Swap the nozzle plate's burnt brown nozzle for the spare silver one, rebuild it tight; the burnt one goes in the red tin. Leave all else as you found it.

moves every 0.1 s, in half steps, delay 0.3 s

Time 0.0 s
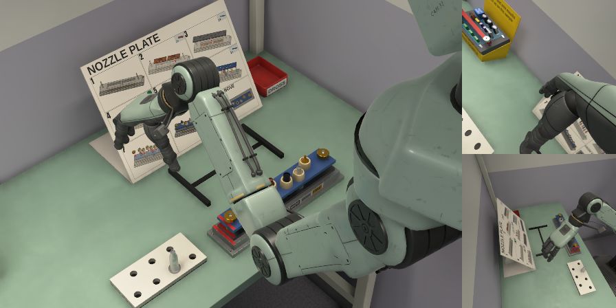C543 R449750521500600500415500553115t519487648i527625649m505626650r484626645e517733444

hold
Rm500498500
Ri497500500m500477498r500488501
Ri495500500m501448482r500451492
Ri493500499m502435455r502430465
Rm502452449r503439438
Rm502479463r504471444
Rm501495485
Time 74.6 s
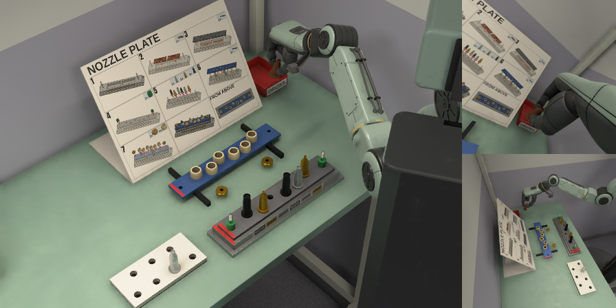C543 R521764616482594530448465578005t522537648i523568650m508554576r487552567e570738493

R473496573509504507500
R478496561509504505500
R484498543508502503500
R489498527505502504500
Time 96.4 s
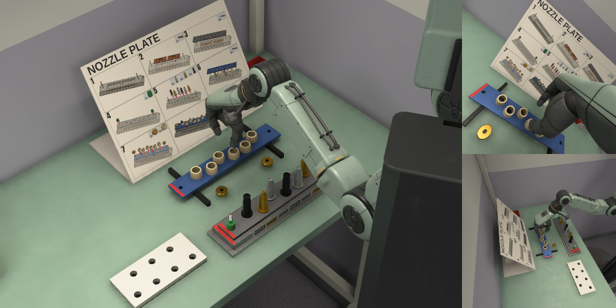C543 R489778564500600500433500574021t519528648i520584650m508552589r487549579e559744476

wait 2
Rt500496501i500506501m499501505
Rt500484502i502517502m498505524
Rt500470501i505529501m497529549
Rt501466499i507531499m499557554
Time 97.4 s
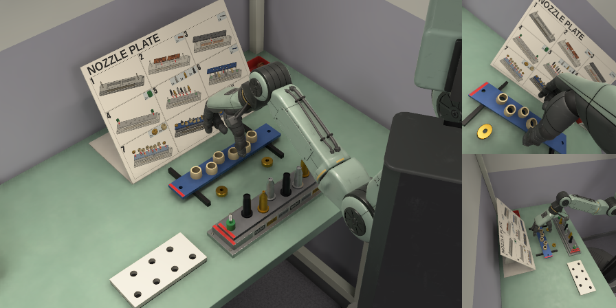C543 R489780564500600500433500574089t520496650i526617651m506591646r487549579e560744475

hold
hold
Ri501504499m500501500
hold
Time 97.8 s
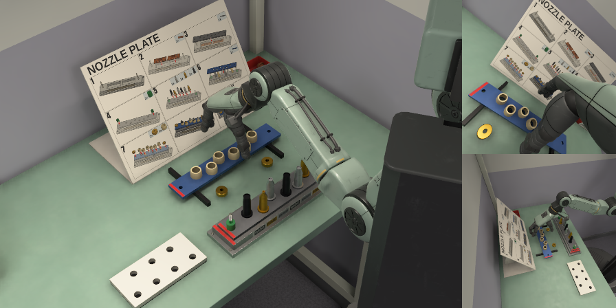C543 R489780564500600500433500574115t519487647i530622650m508625650r487549579e560744475

hold
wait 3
R500512500t500508502i500495501m500497500
R500528500t500512502i500491501m500493500
R500546500t500514501i500489500m500490500
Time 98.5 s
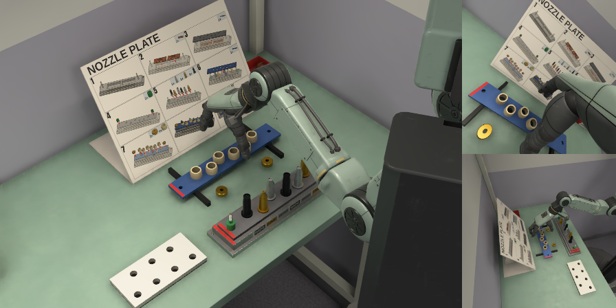C543 R489780564500600500433500574115t519487647i531625649m508626650r487549579e560744475

R500556500t500511500i500490500m500489500
R501552498t500509500i500490500m500489500
R500540497t500509500i500490500m500489500
R500528497t500505500i500490500m500489500
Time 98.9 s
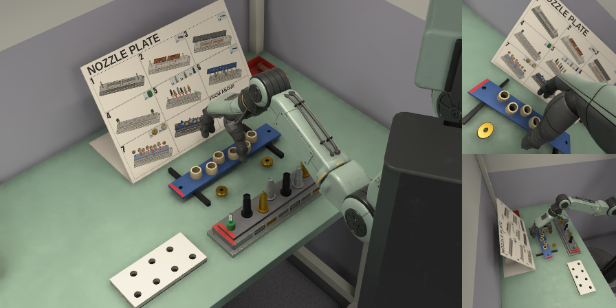C543 R489785564500600500433500574100t519498649i531616650m508619650r487549579e560744475

R500520500t500504500i500496500m500495500
R500510500t500503500i500497500m500495500
Rt500504500i500498500m500498500
Rt501519498i499490499m500490498r500500498
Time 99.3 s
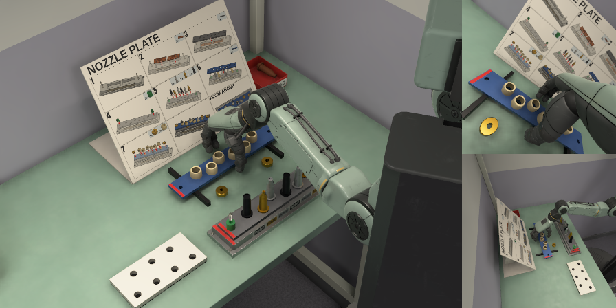C543 R489795563500600500433500574076t519509649i531603650m508605650r487549579e561745473

Rt500500499i500498500m500498500r500500501
Rt500499500i500497500m500496500r500500501
Rt500496500i501497500m500496501
Rt500499500i500492500m500491500
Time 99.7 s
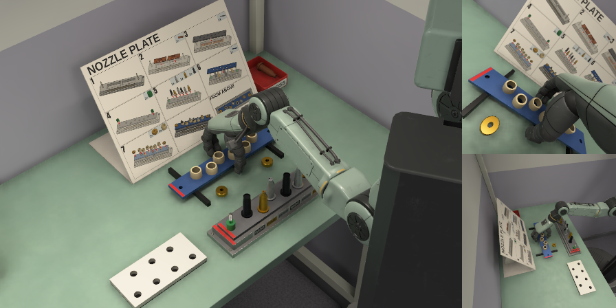C543 R489796563500600500433500574065t520515649i530599650m508599650r487549579e561745473

Ri500489500m500490500
Rt500507500i500498500m500498500r500500499
Rt501523497i499493498m500493497r500500497
Rt503540491i498486497m500486495r500500496
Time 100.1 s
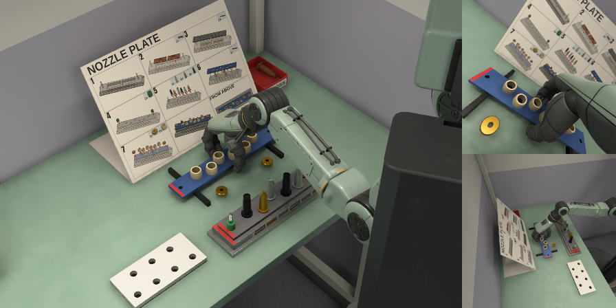C543 R489796563500600500433500574058t520516648i531593650m508593650r487549580e561745473

Rt505548484i498478494m499479492
R499486502t504546485r500500497
R499472502t504548483i498473493m499475491r500500497
R499456502r500500497
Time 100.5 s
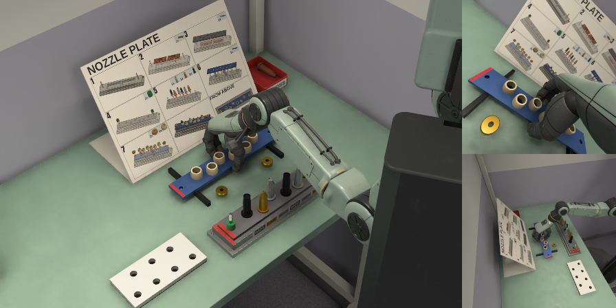C543 R489796563500600500433500574049t520522648i530589649m508589649r487549577e561745473

R500446500r500500497
R501452498r500501497
R503470500
R502486501t506549483i497475494m499476492r500501497
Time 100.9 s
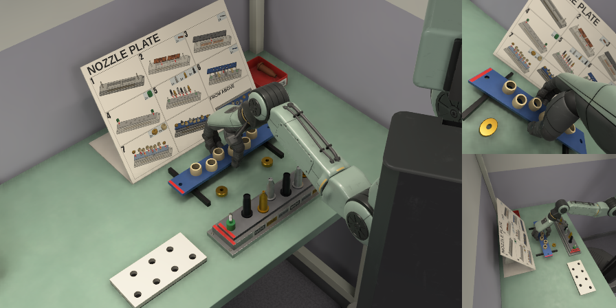C543 R489792564500600500433500574047t519522649i531588650m508588649r487549574e561745473

hold
Rt505547484i498476494m499477493r500501498
Rt505545485i498477493m499478492r500501498
R500494497t504541487i498479494m499480493r500502499
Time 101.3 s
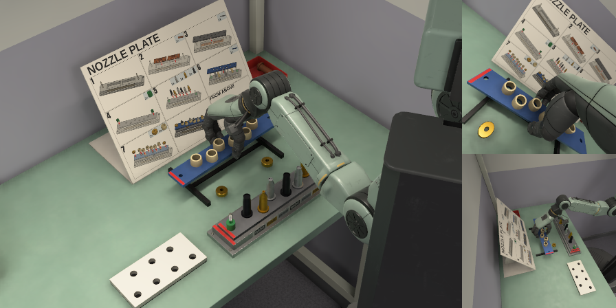C543 R489785564500600500433499574047t519522649i531588650m508588649r487550570e561745474

R501484498t504539489i498480495m499481494
R501470498t504538489i498481496
R502458497
R505452494498500499500i498481495
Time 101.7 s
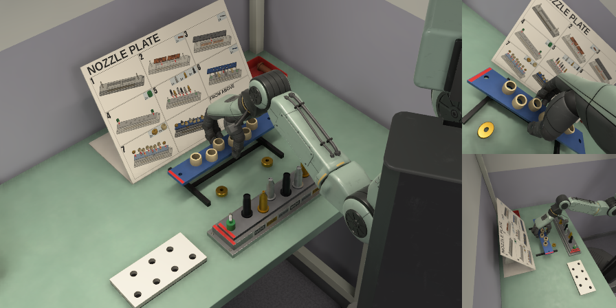C543 R489785564500600500433500574047t519521649i531588650m508588650r487551568e561745474

R511454489
R516460482t504540488i498479495m499480493
R522470474500502500500t504541487
R527476468
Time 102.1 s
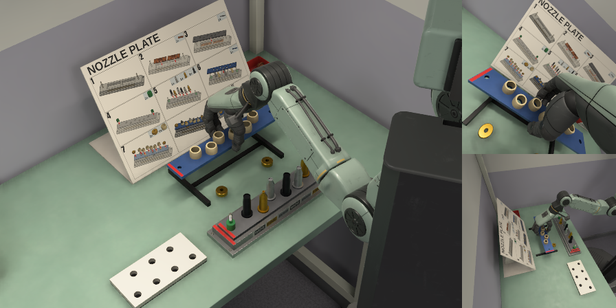C543 R489778563500600500433500574048t520522649i531588650m508588650r487552568e560744475

R534482460
R541486454497500500500
R549492444
R554494438
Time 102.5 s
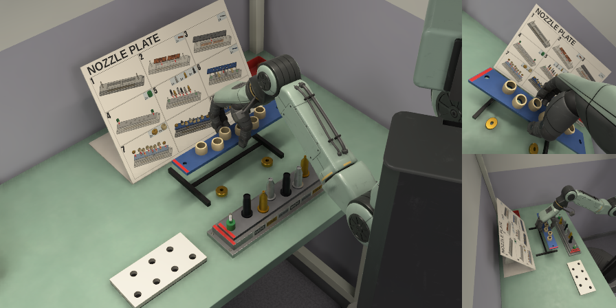C543 R494771558500600500434500575048t520522649i531588650m508588650r487552568e563746472

R554494433498500499500
R554496433
R551500438
R545504446
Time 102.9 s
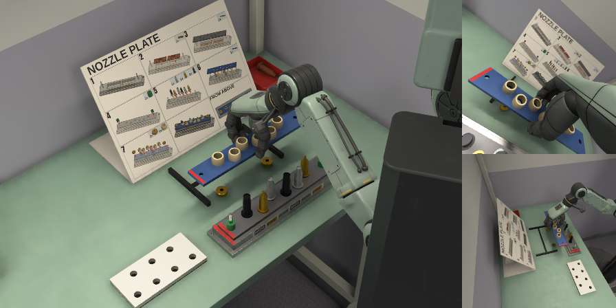C543 R504770546499600499434500575047t520522649i531588650m508588650r487552568e570749461

R534510460
R522516474
R510516487
R502512497
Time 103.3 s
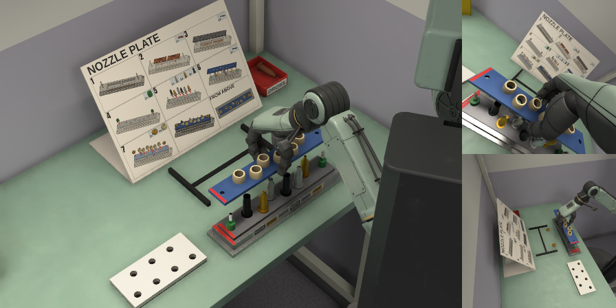C543 R515770533499600499434500575047t520522649i531588650m508588650r487552568e579752448

R500506500
hold
hold
hold
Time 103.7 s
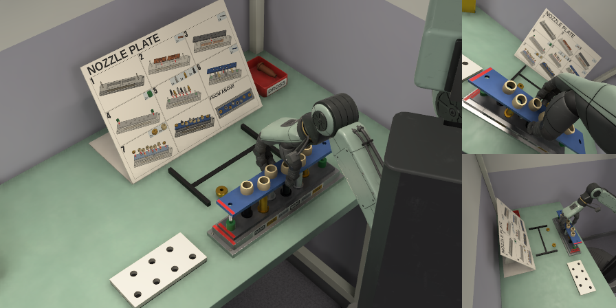C543 R518773529500600499434501575047t520522649i531588650m508588650r487552568e582752443

hold
R500498500503500500500
R500504500
R500510500501500498500
R500514500
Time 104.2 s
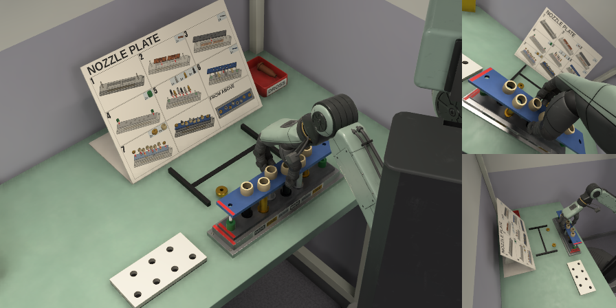C543 R518774529500600499434501575047t520522649i531588650m508588650r487552568e582752443

R500516500
R501516498
R501512498
hold
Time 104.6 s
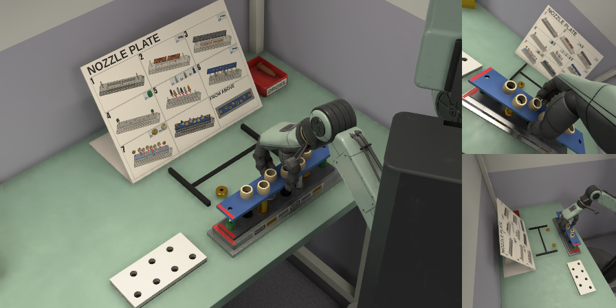C543 R518777530501600500434500575047t520522649i531588650m508588650r487552568e583752442

R500500500
hold
hold
hold
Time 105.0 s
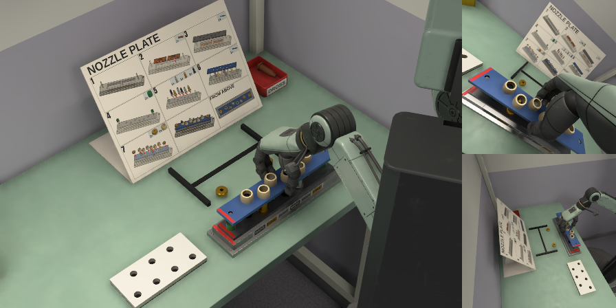C543 R518780530501600500434500575047t520522649i531588650m508588650r487552568e583752441

R501496498
R501502498
R501510498
R500514500
R500514500
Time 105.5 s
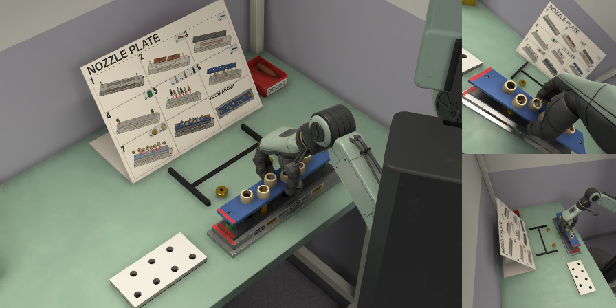C543 R518780530501600500434500575047t520522649i531588650m508588650r487552568e583752441

R500512500
R501510498
R501504498
hold
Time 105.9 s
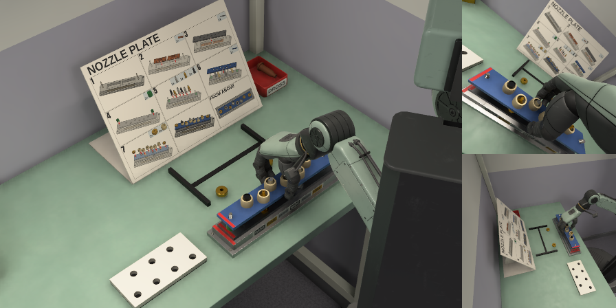C543 R518784529501600500434501575047t520522649i531588650m508588650r487552568e584752440

hold
R500500500t502521496i499489498m499489497
Rt499500500i500499500m500499500
Rt500499500i500501500m500501500
Ri500501500
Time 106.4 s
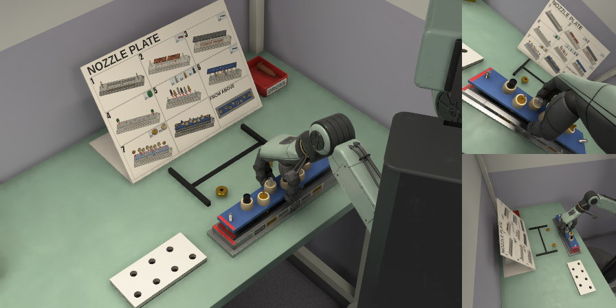C543 R518785529501600500434500575048t520522649i531588650m508588650r487552568e584752439

Rt500501500i500501500m500501500
Rt500500499i500501500m500501500
Rt500496500i500505500m500505500r500500501
Rt500493500i500509500m500509500r500498505
Rt500492500i500510500m500511500r500497508
Rt500492500i500510500m500510500r500497508
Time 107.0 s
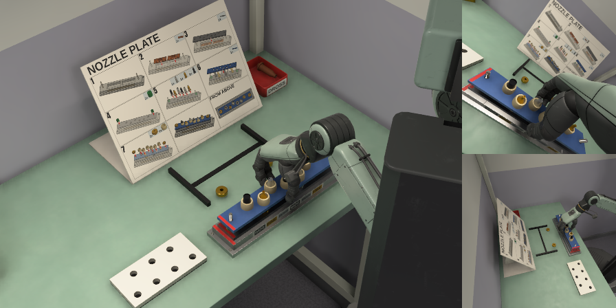C543 R518785529501600500434500575053t520519649i531591650m508591650r487552568e584752439

Rt500496500i500505500m500505500r500499506
Ri500502500m500501500r500500504
hold
hold
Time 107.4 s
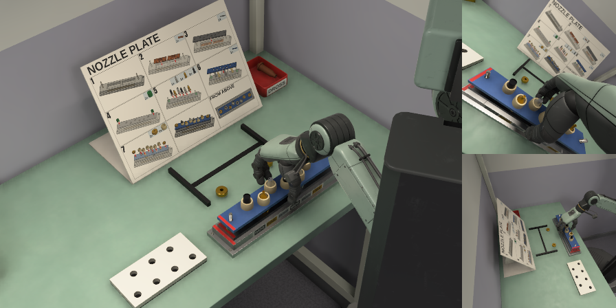C543 R518785529501600500434500575072t519511649i531601650m508602650r487549575e584752439

R500496500
R500488500
R500476500
R500466500
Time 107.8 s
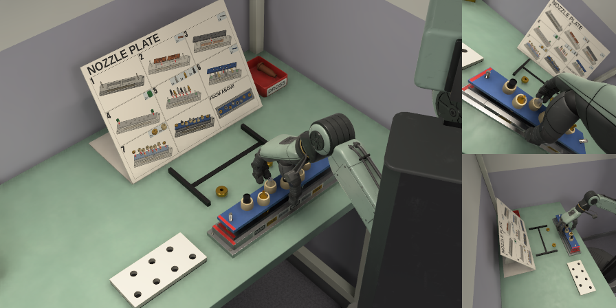C543 R518785529501600500434500575075t519509649i531603650m508603650r487549579e584752439

R500458500
R500452500
R500456500
R500468500
